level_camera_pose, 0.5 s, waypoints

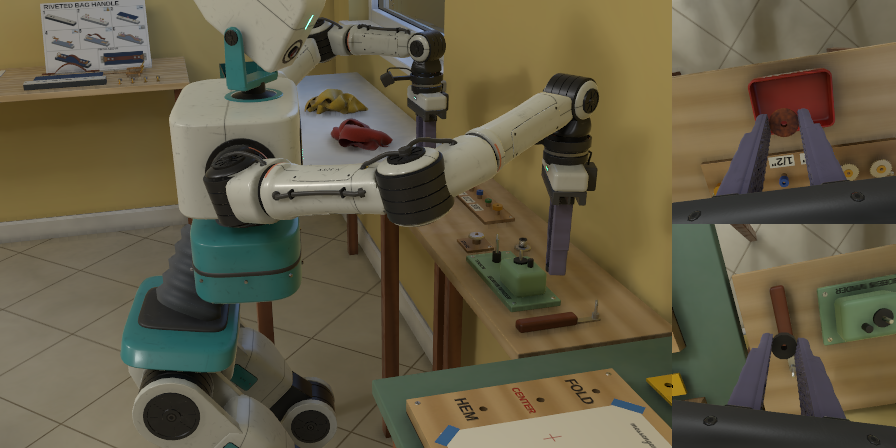R 323 535 1117, -1 100 0, 12 0 99, 25. L 180 556 1668, 0 100 0, -21 0 98, 31. Base. Camera 648, -1 38 92, 100 3 0
R581634529499600500512500599025 L545639667500600500479500598031 B500500500

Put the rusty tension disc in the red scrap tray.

R581634529499600500512500599000 L544646669500600500479500598023
